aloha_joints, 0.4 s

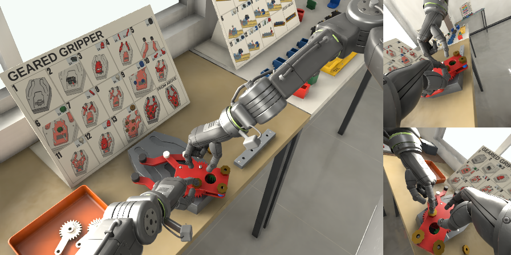R joints 102 50 -110 129 56 -47 74, 448 -67 107, -5 22 -97, 91 42 4, 15, tips 13 20 105, 13 59 106, 5 36 62, -8 34 55, -18 33 50. L joints 94 44 -113 114 107 -21 -9, 429 10 66, -15 -30 -94, -40 89 -22, 0, tips 27 -65 79, 24 -92 102, 4 -33 54, -8 -31 50, -19 -31 46. Torso joints 604. Base. Camera 199 316 701, 40 -56 -72, -80 -59 1
[1.638, 0.765, -1.969, 1.998, 1.863, -0.360, -0.157, 0.00, 0.027, -0.065, 0.079, 0.024, -0.092, 0.102, 0.004, -0.033, 0.054, -0.008, -0.031, 0.050, -0.019, -0.031, 0.046, 1.786, 0.871, -1.926, 2.254, 0.975, -0.823, 1.290, 0.19, 0.013, 0.020, 0.105, 0.013, 0.059, 0.106, 0.005, 0.036, 0.062, -0.008, 0.034, 0.055, -0.018, 0.033, 0.050, 0.604, 0.000, 0.000, 0.000]

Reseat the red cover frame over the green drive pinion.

[1.641, 0.754, -1.979, 1.991, 1.857, -0.368, -0.149, 0.00, 0.027, -0.065, 0.079, 0.023, -0.085, 0.104, 0.004, -0.033, 0.054, -0.008, -0.032, 0.049, -0.018, -0.031, 0.046, 1.776, 0.858, -1.922, 2.254, 0.960, -0.828, 1.309, 0.18, 0.013, 0.020, 0.105, 0.013, 0.059, 0.106, 0.005, 0.037, 0.062, -0.008, 0.034, 0.055, -0.018, 0.033, 0.049, 0.604, 0.000, 0.000, 0.000]
